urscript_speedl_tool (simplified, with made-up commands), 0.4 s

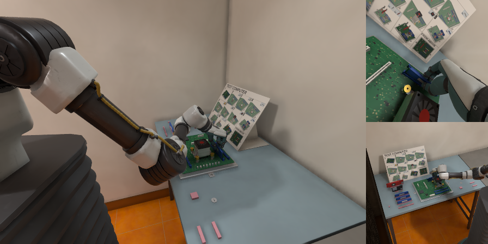R 140 450 698, 7 100 1, 95 -6 31, 1, tips 16 39 124, 24 56 125, 5 54 125, -10 43 56, -22 42 51. Base. Camera 510, -2 41 91, 100 6 0

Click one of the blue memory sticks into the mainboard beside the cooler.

speedl(in_tool([0.001, 0.002, -0.036, 0.00, 0.00, 0.00]), a=5)
rq_move(255)
set_thumb([0.000, 0.000, 0.000])
set_index([-0.001, -0.002, -0.002])
set_middle([0.000, 0.000, 0.000])
set_ring([0.000, 0.000, 0.000])
set_little([0.000, 0.000, 0.000])
set_base([0.000, 0.000, 0.000])
